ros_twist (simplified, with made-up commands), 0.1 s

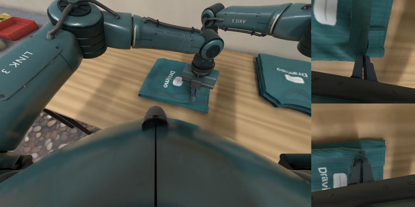R 590 -228 883, 0 -12 -99, -20 -97 12, 3. L 399 -163 885, -4 -10 -99, -47 -88 11, 5. Base. Head 0 57. Camera 99 0 1277, 54 0 -84, 0 -100 0

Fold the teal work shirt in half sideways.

right_twist: {linear: {x: -0.022, y: -0.040, z: -0.050}, angular: {x: 0.06, y: 0.08, z: 0.00}}
right_gripper: {position: 0.000}
left_twist: {linear: {x: -0.025, y: -0.041, z: -0.039}, angular: {x: 0.10, y: -0.02, z: 0.02}}
left_gripper: {position: 0.004}
cmd_vel: {linear: {x: 0.000, y: 0.000}, angular: {z: 0.00}}
head: {pan: 0.00, tilt: 0.00}
